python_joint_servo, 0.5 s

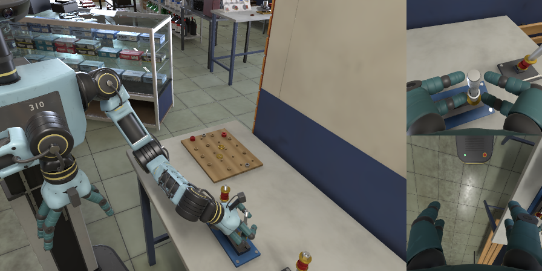R joints 100 19 -83 99 101 -98 -9, 412 -9 292, 0 0 -100, 0 100 0, 112, tips 19 -66 131, 19 66 131, -19 66 131, -19 -66 131. L joints 24 16 -15 86 -30 -88 158, 586 394 108, 39 70 -60, 87 -49 0, 26, tips 19 21 109, 19 -21 109, -19 -19 106, -19 19 106. Torso joints 788. Base. Camera 883 -94 802, -60 57 -57, 67 74 3
right.servo_j([1.739, 0.340, -1.450, 1.728, 1.756, -1.719, -0.159])
right.gripper.move(0.112)
right.move_thumb(0.019, -0.066, 0.131)
right.move_index(0.019, 0.066, 0.131)
right.move_middle(-0.019, 0.066, 0.131)
right.move_ring(-0.019, -0.066, 0.131)
left.servo_j([0.419, 0.273, -0.265, 1.507, -0.518, -1.530, 2.761])
left.gripper.move(0.026)
left.move_thumb(0.019, 0.021, 0.109)
left.move_index(0.019, -0.021, 0.109)
left.move_middle(-0.019, -0.019, 0.106)
left.move_ring(-0.019, 0.019, 0.106)
torso.move(0.788)
base.move(0.000, 0.000, 0.000)

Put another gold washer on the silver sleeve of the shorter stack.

right.servo_j([1.739, 0.341, -1.450, 1.729, 1.756, -1.719, -0.159])
left.servo_j([0.414, 0.263, -0.273, 1.565, -0.528, -1.583, 2.741])
left.gripper.move(0.033)
left.move_thumb(0.019, 0.024, 0.109)
left.move_index(0.019, -0.025, 0.110)
left.move_middle(-0.019, -0.024, 0.110)
left.move_ring(-0.019, 0.024, 0.110)
